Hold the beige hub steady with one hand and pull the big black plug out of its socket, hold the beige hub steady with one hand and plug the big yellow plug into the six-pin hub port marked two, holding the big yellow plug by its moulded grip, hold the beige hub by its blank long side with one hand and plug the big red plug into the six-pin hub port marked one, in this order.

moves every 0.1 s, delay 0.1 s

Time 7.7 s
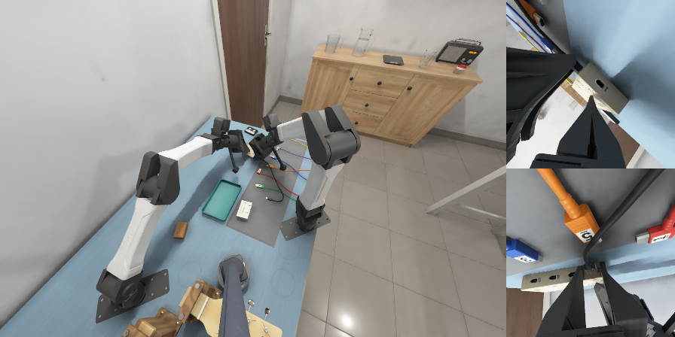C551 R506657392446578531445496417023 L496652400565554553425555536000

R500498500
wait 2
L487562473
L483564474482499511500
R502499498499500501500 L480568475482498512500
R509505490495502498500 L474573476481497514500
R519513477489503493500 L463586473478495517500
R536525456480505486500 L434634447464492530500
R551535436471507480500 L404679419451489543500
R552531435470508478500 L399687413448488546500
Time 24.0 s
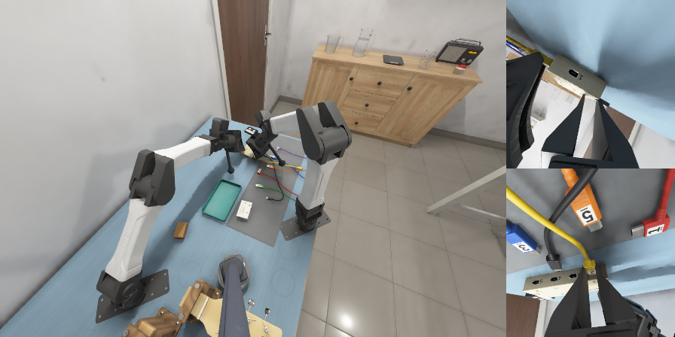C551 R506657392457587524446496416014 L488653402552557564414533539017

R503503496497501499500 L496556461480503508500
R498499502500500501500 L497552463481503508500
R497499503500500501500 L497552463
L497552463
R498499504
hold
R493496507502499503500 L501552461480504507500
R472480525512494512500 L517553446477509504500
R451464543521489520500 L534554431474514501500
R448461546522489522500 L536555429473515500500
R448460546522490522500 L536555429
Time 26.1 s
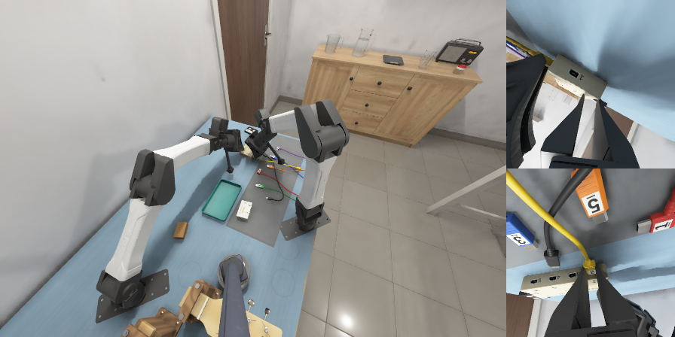C551 R502657393453586522451496413014 L488653402551559563414534538018

L549557420471518499500
L549556420
hold
R500500500500500500500 L500500500500500500500
hold
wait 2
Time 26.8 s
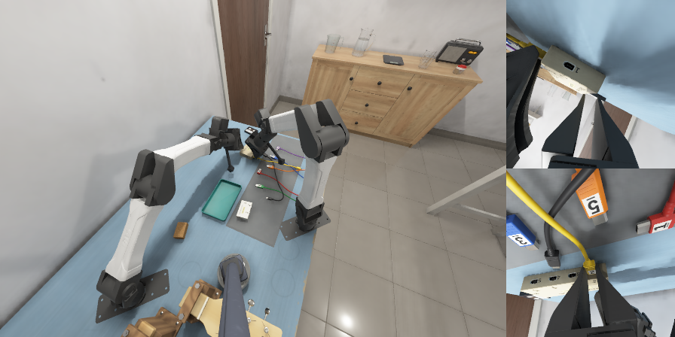C551 R504657393455587521451496413014 L487651405548556567412531537017

hold
R506504492496501497500 L494544471484502506500
R514509484492502494500 L485577454474502511500
R513508484 L484581452473502512500
R509506486494500496500 L485578453
R501503493497499499500 L491566459477502509500
R495499500500499501500 L496554465481503506500
R495498502501499502500 L497553466
L497553466482503506500
L497552467
hold
L497552466
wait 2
R496499501500499501512 L497553466481503506500
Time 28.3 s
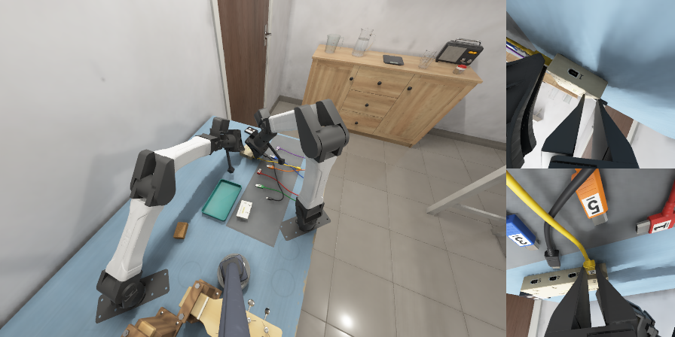C551 R504657393455587521451496413014 L487652403549558565413532538017

R497497500 L497549468482503506508
R500490497500498502500 L497530477487503504500
R504481493 L498506487493503501500
R510469490500497502500 L498483489496501503500
R516461492500497502500 L501463485498499506500
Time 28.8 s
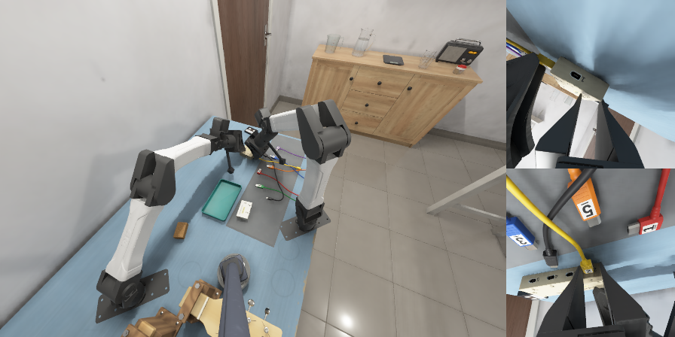C551 R505654391455587520452495412026 L487652403551559563414533538026

R519462505500497502500 L506460476501497509500
R518467521500496504504 L518464468505497511500
R507476535502491508500 L528473455505498512500
R492487542503485513507 L531484445502499514500
R474500540502477518500 L532494440500499514500
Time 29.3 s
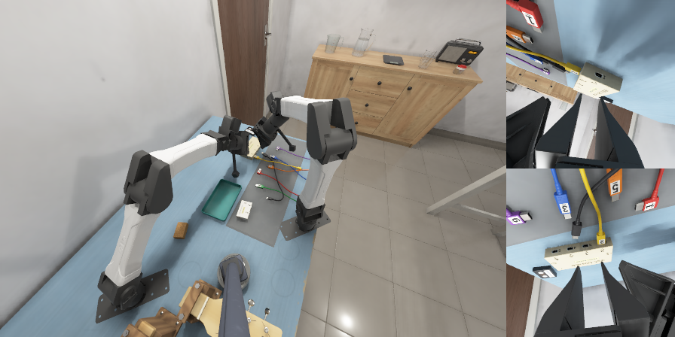C551 R511640398447583516460493408037 L494644388537566565408518534025

R462507537500472521508 L531502442499500514500
R456511540501472521500 L526513452498501512500
R459511543502476519500 L520520466498502508500
R475510534502486511500 L515523480
R489509520501495503500 L508526490
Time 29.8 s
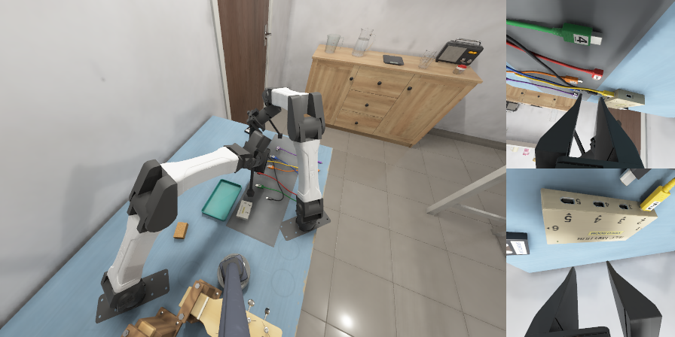C551 R494642417423563492502491400045 L507647368527572564407503537025

R498505507500500500500 L502524495498500501500
R499503504
hold
hold
hold
R500502501
R501500501
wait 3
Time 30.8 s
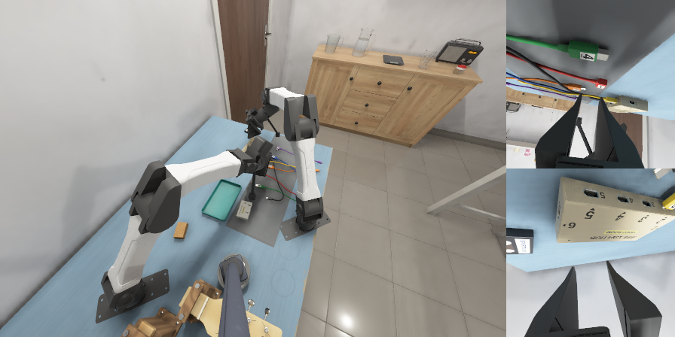C551 R493644420423563491504491400045 L508650367528571564407503537025

L499511499
L499504500499500500500
L500500500500500500500
L500500500
hold
L500500500
hold
L497504504
L492513512501500501500
L490520515
L490524511
L493525504498500502500
L495525500
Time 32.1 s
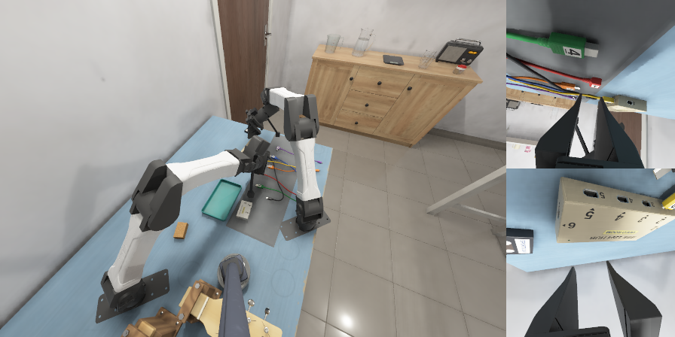C551 R493644420423563491504491400045 L506652371528569566407502537025

L496523499497501503500
L497518499
hold
L496514500498500502500
hold
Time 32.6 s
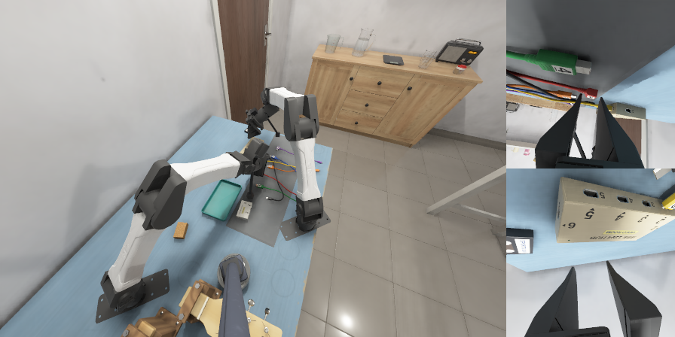C551 R493644420423563491504491400045 L506655371528570566407502537025

L496514499
L497512500498500502496
L500510502498501501500
L501505500499501500500
L500499496501500500500
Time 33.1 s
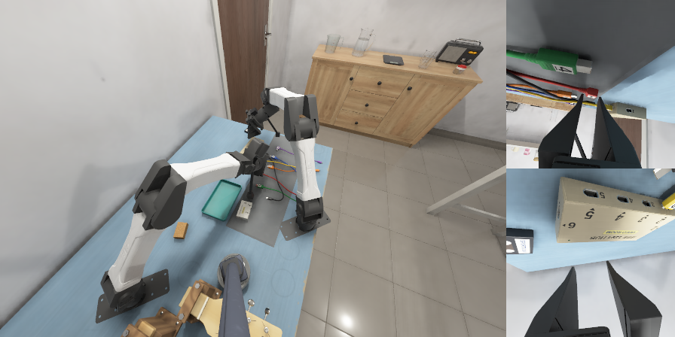C551 R493644420423563491504491400045 L507655371528570566407502537021

L498497495501499500500
L496497495
L496496494500499501479
hold
hold
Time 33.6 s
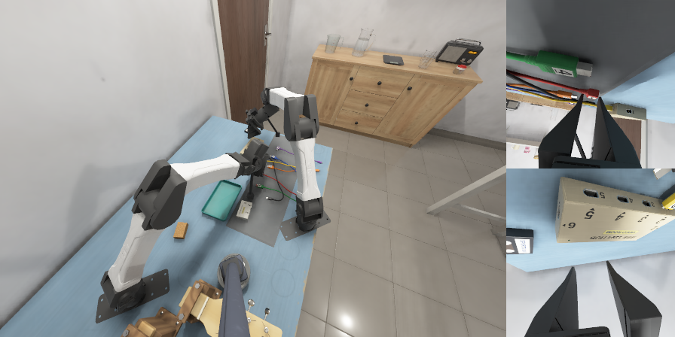C551 R493644420423563491504491400045 L507655371529569566407503537021

hold
hold
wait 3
L495479499500500501500
L491464501
L487459504
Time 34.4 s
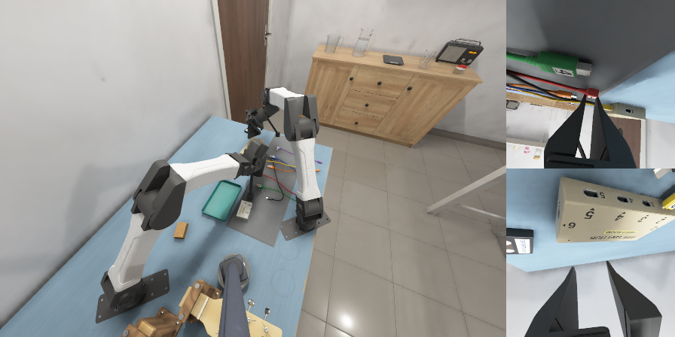C551 R493644420423563492504491400045 L506654371528570566407502537014

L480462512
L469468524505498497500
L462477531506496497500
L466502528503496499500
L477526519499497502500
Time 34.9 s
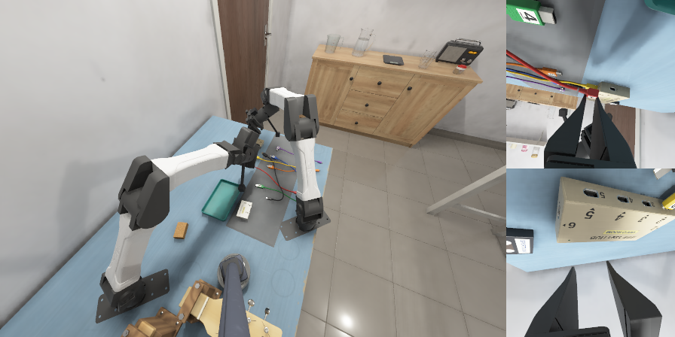C551 R493644420423563492504491400045 L496645376526569567406502535014

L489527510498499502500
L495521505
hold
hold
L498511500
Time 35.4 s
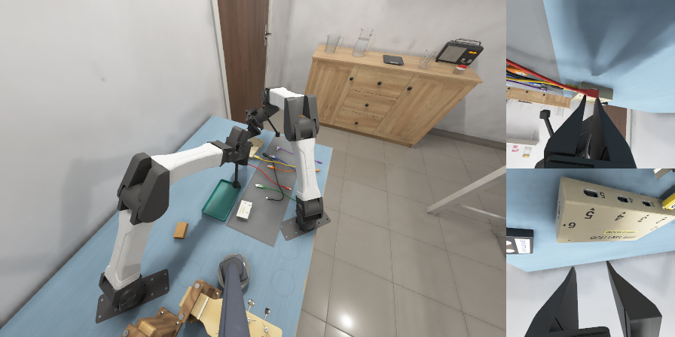C551 R493644420423563492504491400045 L490649381524569568405501532014

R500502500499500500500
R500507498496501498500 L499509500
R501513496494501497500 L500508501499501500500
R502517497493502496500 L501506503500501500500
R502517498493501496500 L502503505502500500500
